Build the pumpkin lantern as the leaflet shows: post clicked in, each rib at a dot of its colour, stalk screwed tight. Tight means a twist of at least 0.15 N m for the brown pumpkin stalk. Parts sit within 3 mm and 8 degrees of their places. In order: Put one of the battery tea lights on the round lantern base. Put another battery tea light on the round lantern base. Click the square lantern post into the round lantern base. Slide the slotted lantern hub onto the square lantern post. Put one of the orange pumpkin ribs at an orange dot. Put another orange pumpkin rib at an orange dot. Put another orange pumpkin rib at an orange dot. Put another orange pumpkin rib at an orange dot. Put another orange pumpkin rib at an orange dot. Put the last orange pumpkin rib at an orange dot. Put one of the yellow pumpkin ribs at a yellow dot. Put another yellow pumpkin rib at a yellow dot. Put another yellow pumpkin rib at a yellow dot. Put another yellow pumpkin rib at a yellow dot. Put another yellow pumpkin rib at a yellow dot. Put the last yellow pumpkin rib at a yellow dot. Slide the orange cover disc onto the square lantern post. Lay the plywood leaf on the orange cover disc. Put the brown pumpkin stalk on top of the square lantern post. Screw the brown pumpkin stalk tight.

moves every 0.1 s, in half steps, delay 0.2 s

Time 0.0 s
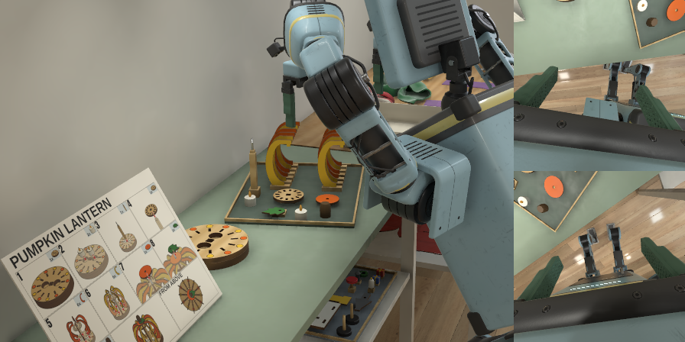C521 R579632708499600501573500569110e635608752 L523630644500600500573500569110e532595569

hold
R500496500 L500496500
R501488499e483508506 L501488499e487498499
R501478499e475508509 L501478499e480490501
R500468500e475498506 L499468499e483478501
R500458500501500501500e483484501 L500458500e489470500
R501448499e490468493 L501448499501500501500e492466503
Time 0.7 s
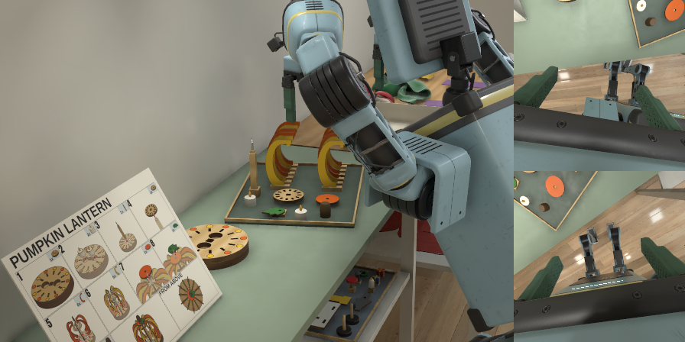C521 R579627707499600501573500569110e632608753 L523626643500600501573500569110e529593569

R501448499e498460490 L501448499e494464503
R500454500e503458491 L500454500e497462503
R499458501e504458493 L500458500e499462501
R500458500e504458493 L500458500e500462500
R501460499e505460494 L500460500e500462500
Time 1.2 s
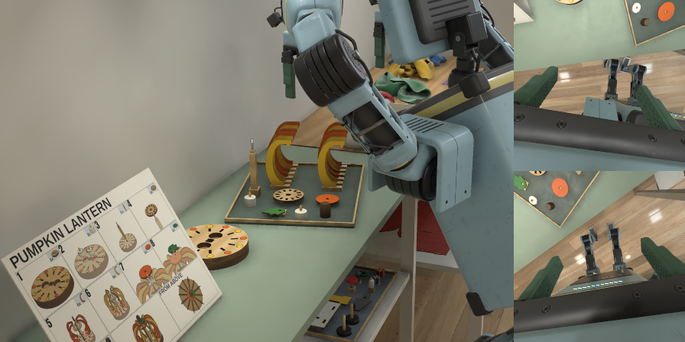C521 R579614707499600501573500569110e631598751 L524612643499600501573500569110e528583570

R501462499e504460496 L501462499e500462500
R500460500e505458494 L501460499e501460499
R500460500e505458494 L500460500e501458499
R500458500e505458494 L500458500e501456499
R500456500501500501500e505456494 L500456500501500501500e503456497
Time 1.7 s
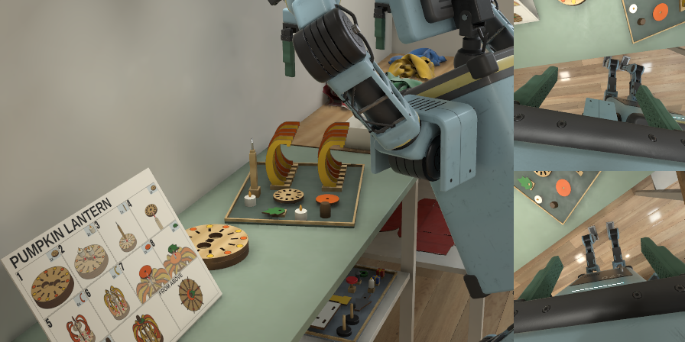C521 R579602707499600501573500569110e632587750 L524600643499600501573500569110e528572569

R501454499e505454491 L501454499e504454498
R501456499e507456493 L501456499e504454498
R501456499e508456491 L500456500e507452498
R500462500e507460493 L500460500e506452497
R500460500e507458490 L500460500e506450497
